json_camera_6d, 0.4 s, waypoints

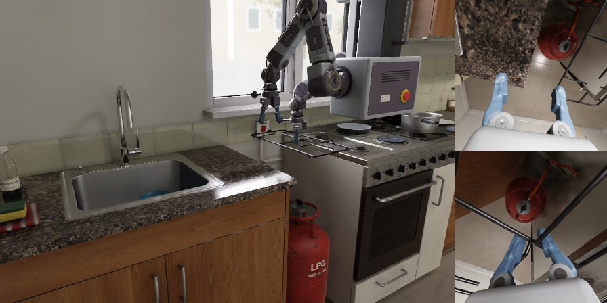R 335 -52 1539, 2 96 28, 19 -27 94, 20. L 174 -132 1298, 2 96 28, 87 -15 47, 72. Base. Camera 616, -2 -96 -28
{"right": {"position": [0.335, -0.052, 1.539], "rotation": [-0.982, -0.032, 0.186, 0.187, -0.274, 0.943], "gripper": 0.020}, "left": {"position": [0.174, -0.132, 1.298], "rotation": [-0.490, -0.232, 0.840, 0.871, -0.154, 0.466], "gripper": 0.072}, "base": [0.000, 0.000, 0.000]}

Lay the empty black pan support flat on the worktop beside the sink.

{"right": {"position": [0.333, -0.055, 1.539], "rotation": [-0.982, -0.033, 0.186, 0.188, -0.275, 0.943], "gripper": 0.000}, "left": {"position": [0.173, -0.133, 1.298], "rotation": [-0.490, -0.233, 0.840, 0.872, -0.154, 0.465], "gripper": 0.072}, "base": [0.006, 0.112, 0.001]}
